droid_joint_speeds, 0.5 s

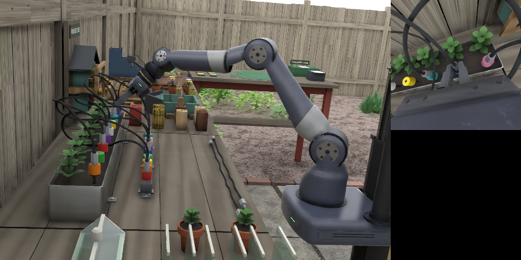R joints 26 48 47 25 48 -37, 735 -253 147, 70 1 -72, 0 -100 -1, 15. Torso joints 388. Base. Camera 626 1259 472, -11 -96 -26, -99 9 7

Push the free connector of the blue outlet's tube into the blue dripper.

[-0.01, 0.02, -0.01, -0.03, 0.01, 0.02, 1.00, -0.001, 0.000, 0.000, 0.000]
